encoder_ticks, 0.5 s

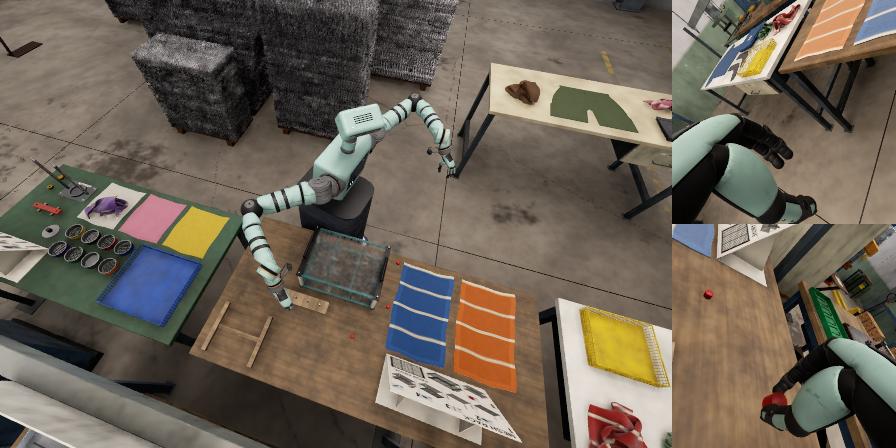R joints -67 58 65 102 106 -59 14, 156 -690 989, 0 -1 -100, 86 -51 1, 5, tips 13 28 104, 14 52 105, 5 38 53. L joints 66 94 -51 122 99 -68 54, 473 292 1051, 0 0 -100, -96 28 0, 40, tips 13 -13 105, 18 -66 105, 4 -65 105. Torso joints 248. Base. Camera 462 -874 2125, -25 47 -85, 86 51 2
1287,2711,2787,3210,3253,1372,2205,5,13,28,104,14,52,105,5,38,53,2797,3114,1471,3433,3176,1276,2667,40,13,-13,105,18,-66,105,4,-65,105,248,0,0,2048

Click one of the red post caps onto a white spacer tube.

1339,2534,2904,3437,3289,1158,2288,0,14,38,101,15,43,102,5,37,53,2800,3117,1473,3434,3181,1274,2667,40,13,-12,105,18,-66,105,4,-65,105,246,0,0,2048
